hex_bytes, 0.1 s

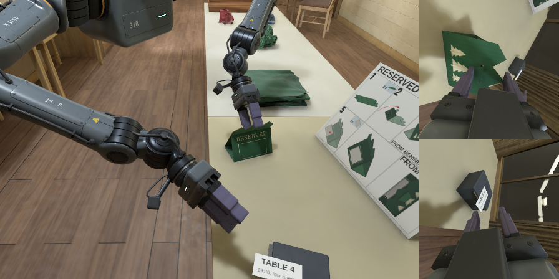R 55 439 300, 73 36 -58, 28 -93 -23, 46. L 143 479 664, 26 67 -70, 23 -74 -63, 67. Base. Camera 580, 1 63 78, 100 -2 0

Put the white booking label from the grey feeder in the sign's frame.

7F38048077FC7FC7FA82E8008008008008008004C4800800800
